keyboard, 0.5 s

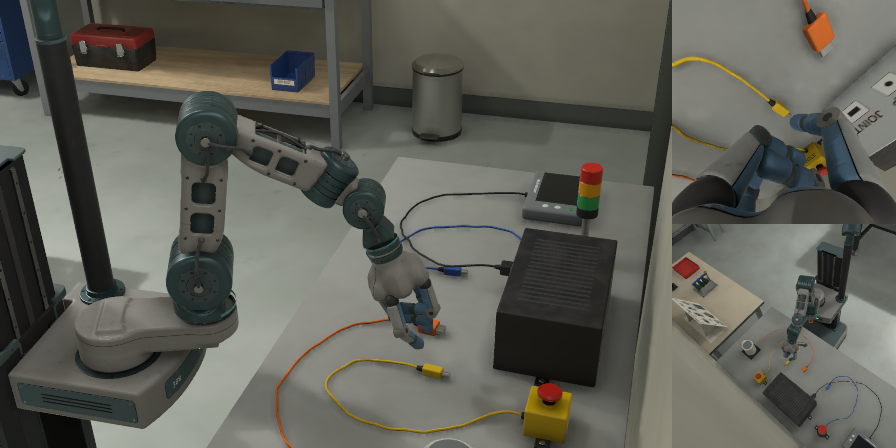R 112 971 1284, 36 92 -16, 85 -39 -37, 0, tips 0 22 128, 24 0 158, 0 -18 95, -24 0 157. Base. Camera 1902, -2 50 86, 100 4 0

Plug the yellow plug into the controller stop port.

> d5 f52 s2
